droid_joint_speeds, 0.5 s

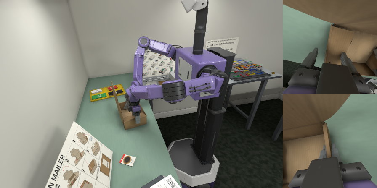R joints 116 24 29 110 -126 -39 118, 543 -153 827, 54 8 -84, 14 -99 0, 15. L joints 103 26 61 97 -59 -74 96, 488 67 875, 1 -5 -100, 15 -99 5, 78. Torso joints 754. Base. Camera 554 898 1555, -12 -85 -51, -98 18 -7

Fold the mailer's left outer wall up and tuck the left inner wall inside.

[0.00, 0.00, 0.00, 0.00, 0.00, 0.00, 0.00, 0.84, 0.09, -0.20, -0.17, 0.18, -0.69, 0.16, 0.59, 0.43, 0.000, 0.000, 0.000, 0.000]
